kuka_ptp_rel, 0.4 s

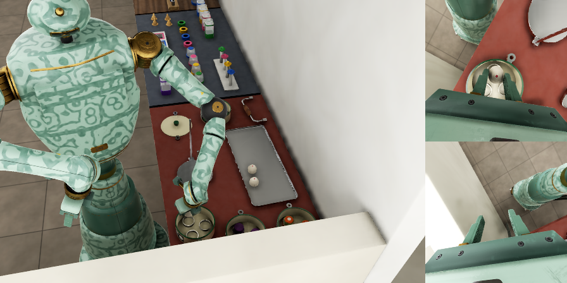R joints 108 20 -115 92 -109 111 -30, 430 -147 1159, -17 -29 -94, -86 52 0, 53. L joints 57 35 -91 75 -126 91 18, 377 233 871, -34 -1 -94, -7 100 1, 32. Torso joints 487. Base. Camera 1200 -96 2134, -62 32 -71, 45 89 2

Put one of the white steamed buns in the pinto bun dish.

R: PTP_REL {A1 -0.01, A2 0.00, A3 -0.02, A4 -0.06, A5 0.00, A6 -0.01, A7 -0.06}
L: PTP_REL {A1 -0.80, A2 -1.02, A3 0.04, A4 -2.13, A5 0.14, A6 -0.95, A7 -0.63}
L: GRIP(31.4)
